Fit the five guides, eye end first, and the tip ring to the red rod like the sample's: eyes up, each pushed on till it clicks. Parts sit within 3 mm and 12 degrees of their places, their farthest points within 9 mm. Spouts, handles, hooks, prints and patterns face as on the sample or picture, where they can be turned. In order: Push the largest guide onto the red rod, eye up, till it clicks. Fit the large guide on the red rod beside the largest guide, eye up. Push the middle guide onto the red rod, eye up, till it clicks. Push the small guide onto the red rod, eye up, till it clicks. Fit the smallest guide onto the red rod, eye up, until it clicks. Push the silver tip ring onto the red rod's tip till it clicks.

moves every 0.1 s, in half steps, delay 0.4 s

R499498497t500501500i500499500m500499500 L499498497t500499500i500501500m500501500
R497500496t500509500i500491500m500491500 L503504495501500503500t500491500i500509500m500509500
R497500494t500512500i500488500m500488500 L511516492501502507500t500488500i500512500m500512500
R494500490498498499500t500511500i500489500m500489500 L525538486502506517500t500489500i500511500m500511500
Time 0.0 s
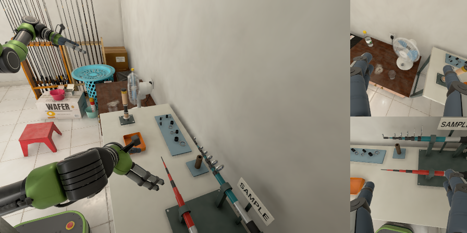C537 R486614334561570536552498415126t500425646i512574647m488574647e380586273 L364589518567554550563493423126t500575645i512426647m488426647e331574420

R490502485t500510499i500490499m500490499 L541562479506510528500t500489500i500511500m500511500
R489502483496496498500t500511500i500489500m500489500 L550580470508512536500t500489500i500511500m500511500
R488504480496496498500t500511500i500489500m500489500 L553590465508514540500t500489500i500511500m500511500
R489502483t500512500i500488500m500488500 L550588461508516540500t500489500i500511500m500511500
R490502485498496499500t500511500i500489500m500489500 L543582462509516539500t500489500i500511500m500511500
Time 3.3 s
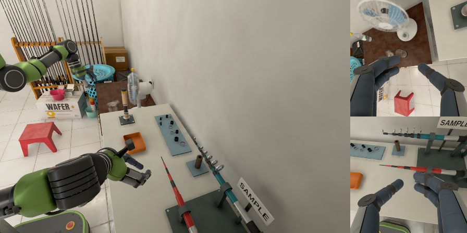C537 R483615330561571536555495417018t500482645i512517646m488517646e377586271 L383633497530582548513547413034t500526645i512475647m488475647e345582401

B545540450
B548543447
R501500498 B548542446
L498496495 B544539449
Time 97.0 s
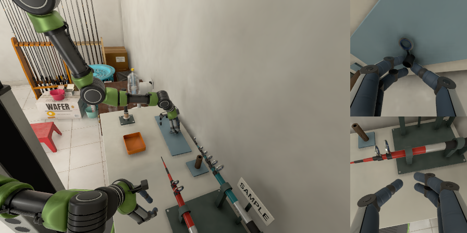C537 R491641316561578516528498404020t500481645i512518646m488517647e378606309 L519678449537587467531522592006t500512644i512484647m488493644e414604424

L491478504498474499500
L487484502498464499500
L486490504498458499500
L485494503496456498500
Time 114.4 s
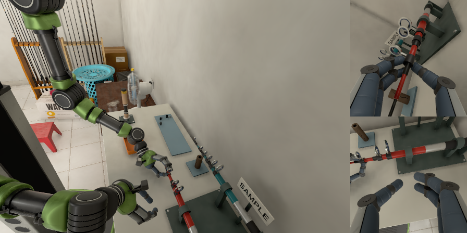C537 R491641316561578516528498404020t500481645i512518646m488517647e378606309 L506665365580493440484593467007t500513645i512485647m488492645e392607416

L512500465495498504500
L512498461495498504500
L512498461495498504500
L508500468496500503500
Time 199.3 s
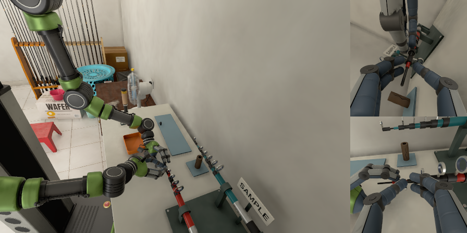C537 R498658366582547534539500408004t500489646i512510646m488510647e382607303 L502665376558491419476593473016t500517645i512484647m488484647e401607418

R486458386490508524500 L496498498484494543500
R494460375488510527500 L496498498484492543500
R498460368487510529500 L496498498485492542500
R501460367486510531500 L496498498485492542500
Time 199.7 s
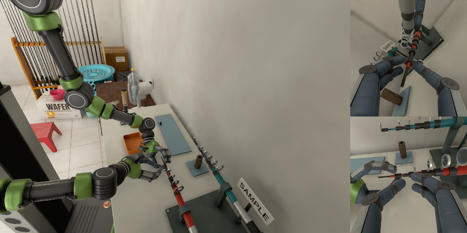C537 R493654358580550532538500407012t500484646i512514646m488514646e375606301 L502665376560495420462586466018t500518645i512483647m488483647e402606418

R500460368486510531500 L496498500485492542500
R500462376487510529500 L496498500484492543500
R501468396490508524500 L496496500486494544500
R500476423492506519500 L496496498486494544500
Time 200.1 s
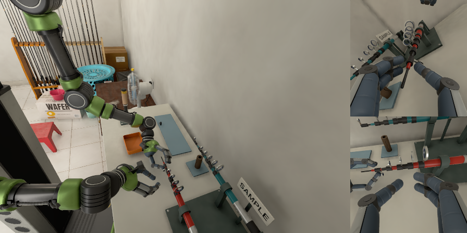C537 R492648339573563526534499406019t500481646i512517646m488517647e370605305 L502665375564503423445571457019t500519645i512483647m488483647e402606418

R499486454 L496496498486494543500
L496498498486494543500
L496496500488494544500
L497496501488494544500
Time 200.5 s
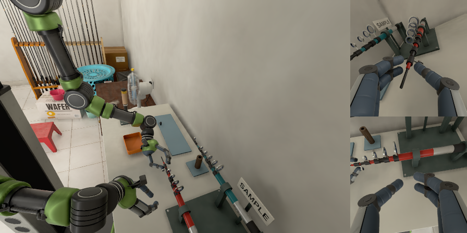C537 R491642320564575518529498404019t500481646i512517646m488517647e375606309 L501665375565513425432552449019t500519645i512483647m488483647e402607418

L497496501487496545500
L498496499487496545500
L498496499486498544500
L498496499484498543500
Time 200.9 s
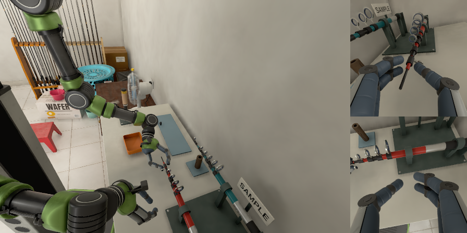C537 R491641316561578516528498404019t500481646i512517646m488517647e378606309 L501665375564523426423531444019t500519645i512483647m488483647e403606418

L498496499481498544500
L498496499481496544500
L498496499481494544500
L498496499480494542500
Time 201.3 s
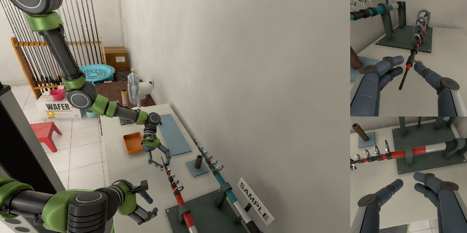C537 R491641316561578516528498404019t500481646i512517646m488517647e378606309 L501665375558533426420507440019t500519645i512483647m488483647e405606418

L498498499480492542500
L498496499481492540500
L498498499482492543500
L498496499482492543500
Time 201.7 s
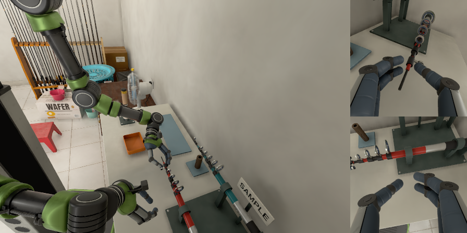C537 R491641316561578516528498404019t500481646i512517646m488517647e378606309 L501665375551539423423481439019t500519645i512483647m488483647e410605419

L498496499482492543500
L498496499483492541500
L498496499483492541500
L499498497485492542500
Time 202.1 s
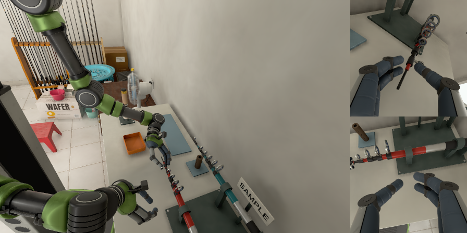C537 R491641316561578516528498404019t500481646i512517646m488517647e378606309 L500665375545542421433458439019t500519645i512483647m488483647e413604419

L501498498484492543500
L501496498482490543500t500499500
L500496500480490542500
L500498500480488542500
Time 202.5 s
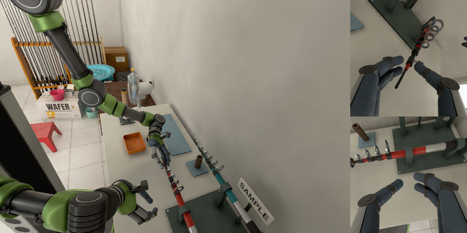C537 R491641316561578516528498404019t500481646i512517646m488517647e378606309 L500664375538544419447438441019t500519645i512483647m488483647e416604420

L501498498480488542500
L501498498480486542500
L502498496482486543500
L504498497482486543500
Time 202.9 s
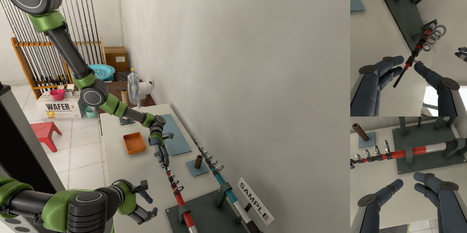C537 R491641316561578516528498404019t500481646i512517646m488517647e378606309 L500664374531545416467423446019t500519645i512483647m488483647e418603420

L504498497483486545500
L504498497483484545500
L504498497486484544500
L505500496487486541500
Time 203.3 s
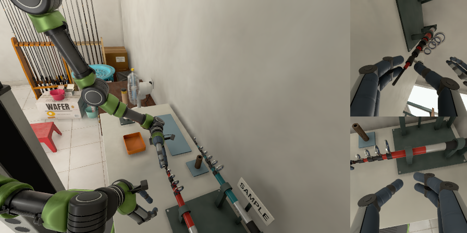C537 R491641316561578516528498404019t500481646i512517646m488517647e378606309 L500663374527542413490412454019t500519645i512483647m488483647e419603421

L505500496491488534500
L503502495493492526500
hold
hold
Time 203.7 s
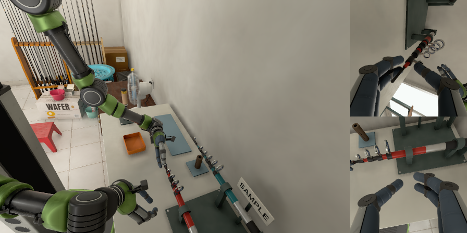C537 R491641316561578516528498404019t500481646i512517646m488517647e379606309 L500663375523540411515409462018t500518645i512483647m488483647e418603420

L503504495501498503500t500501501
hold
hold
hold
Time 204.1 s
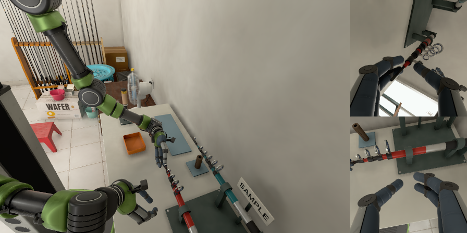C537 R491641316561577516528498404019t500481646i512517646m488517647e379606309 L500662374521539410529410467018t500518645i512483647m488483647e416604420

hold
hold
R501500498 Lt500502501
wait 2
Lt500500501i500501500m500501500
L502502492t500492498i500506498m500507498
Lt500482492i500514494m500515494
Lt500472485i500522490m500522490
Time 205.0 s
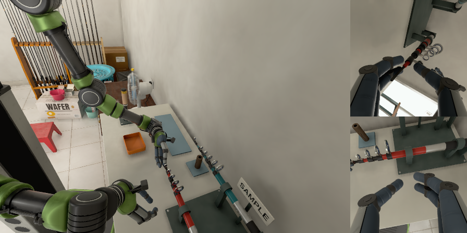C537 R491641316561577516528498404019t500481646i512517646m488517647e379606309 L500662375521539410529410468018t500518645i512483647m488483647e416604420

Lt500472484i500522490m500519491
Lt500474486i500521491m500511495
Lt500478489i500518493m500501500
Lt500482492i500515495m500495503
Lt500489495m500498502
